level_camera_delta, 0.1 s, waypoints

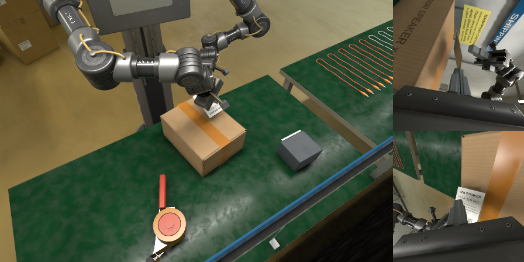R 63 657 649, 31 84 45, -49 55 -68, 0. L 22 683 731, -11 8 -99, -1 -100 -8, 0. Base. Camera 875, -1 79 61, 100 2 0

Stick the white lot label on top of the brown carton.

R500520500500500500501 L500516500499499500499 B500500500
